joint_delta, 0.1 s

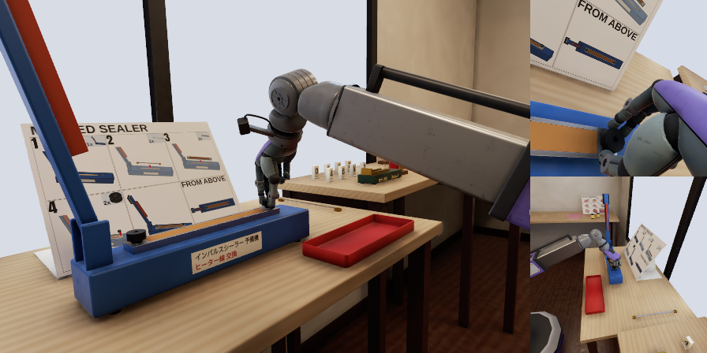R joints -10 112 206 -19 -80 31, 786 77 95, -1 1 -100, 92 -40 -1, 25, tips 16 27 121, 24 67 123, 6 67 122, -9 31 75, -17 31 65. Torso joints 346. Base. Camera 275 528 236, 75 -65 -13, -66 -75 -4

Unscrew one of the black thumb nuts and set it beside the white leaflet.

R462489534360378768494t499504501i500496500m500497501r500500503l499502506 B500500500
